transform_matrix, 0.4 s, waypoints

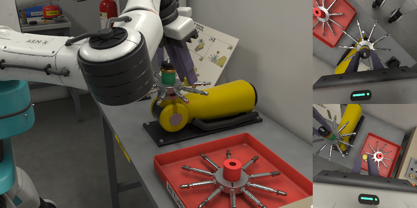R 497 -222 283, 40 8 -91, 21 -98 0, 20. L 550 -12 250, -1 -1 -100, -71 71 0, 40. Camera 117 -881 581, 37 82 -44, 91 -42 -3
right matrix: 0.892 0.212 0.400 0.497 0.195 -0.977 0.083 -0.222 0.409 0.004 -0.913 0.283; gripper: 0.020
left matrix: -0.706 -0.708 -0.006 0.550 -0.708 0.706 -0.007 -0.012 0.009 0.000 -1.000 0.250; gripper: 0.040

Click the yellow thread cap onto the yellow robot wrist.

right matrix: 0.891 0.212 0.400 0.497 0.195 -0.977 0.083 -0.222 0.409 0.004 -0.913 0.284; gripper: 0.000
left matrix: -0.723 -0.691 -0.004 0.549 -0.691 0.723 -0.004 -0.013 0.005 -0.001 -1.000 0.249; gripper: 0.066
